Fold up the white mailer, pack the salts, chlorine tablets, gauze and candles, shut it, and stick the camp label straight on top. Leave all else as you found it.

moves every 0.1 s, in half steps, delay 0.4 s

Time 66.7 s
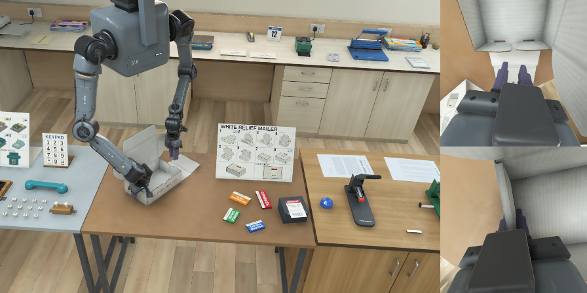C537 R404861620471593523562500578014e363750607 L451837674500600499443501582032e463747757

L564552580503580500500
L558562567500566500500
L537572542500542500500
L516572520500520500500
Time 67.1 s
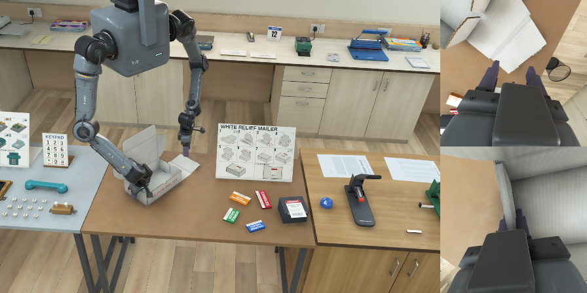C537 R404861620470593523562500578014e363750607 L468841691501600500514500599060e480739766

L501544504
L503512503
L503500503501500499500
hold
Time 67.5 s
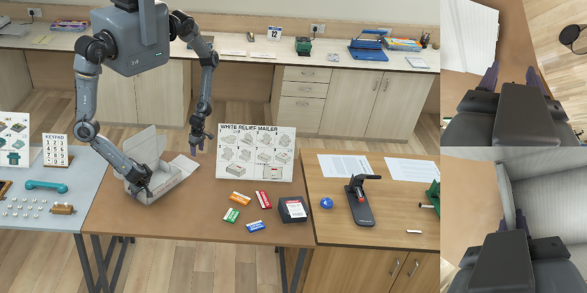C537 R404861620470592523562500578014e363750607 L480855705501600501560499580060e492735765

L500500500
hold
hold
hold
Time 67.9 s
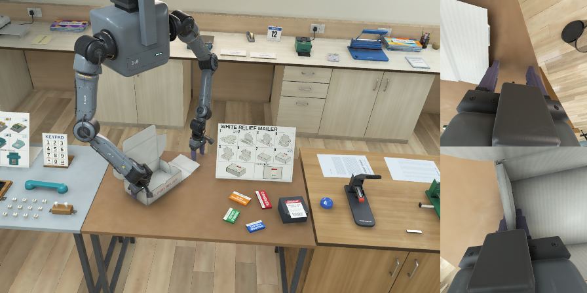C537 R404861620470592524562500578014e364750607 L481861706501600501562499578060e491737763

L503500500
hold
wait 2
L496508498500498500500
L490516495
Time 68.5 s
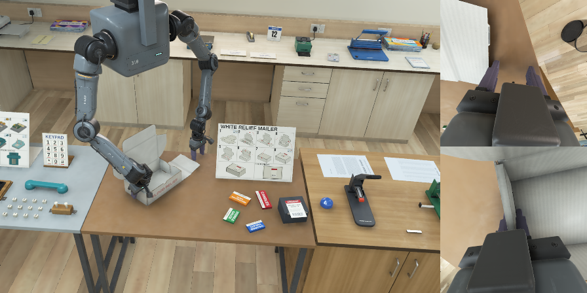C537 R404861620470592524562500578014e364750607 L481861706502600501562498578060e491737762

L485510490499498501500
L488500487494500505500
L490492490483500514500
L492486488470500523500
L490484487462500530500
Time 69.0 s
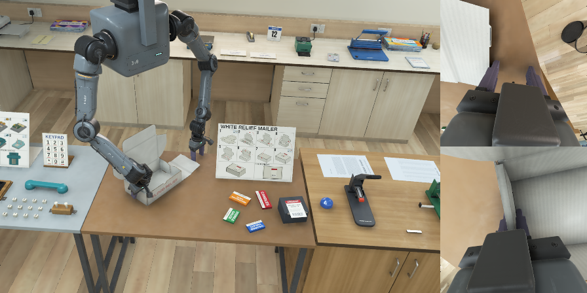C537 R404861620470592524562500578014e364750607 L480863705501600501562498579060e490738761

L489484486461500531500
L488484484458500531500
L486482483458500531500
L482482478462500530500
